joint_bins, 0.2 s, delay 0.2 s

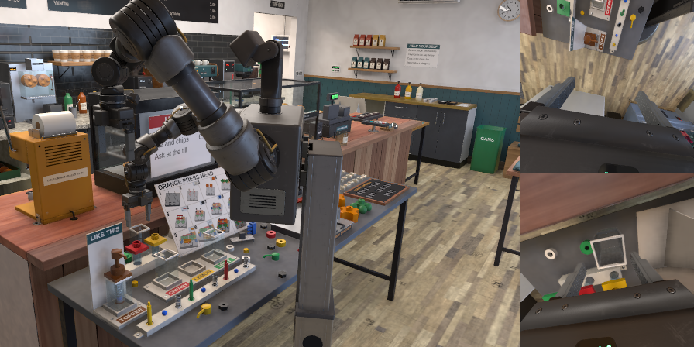R joints 89 28 -123 74 -58 8 -8, 590 -309 150, 0 0 -100, -55 -84 0, 80. L joints 149 22 -122 113 -63 47 -123, 438 180 564, 0 0 -100, -87 50 0, 110. Torso joints 910. Base. Camera -60 1241 856, 10 -95 -29, -99 -12 3

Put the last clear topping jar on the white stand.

127 128 128 127 128 128 128 186 128 128 128 128 128 128 128 255 128 128 128 128
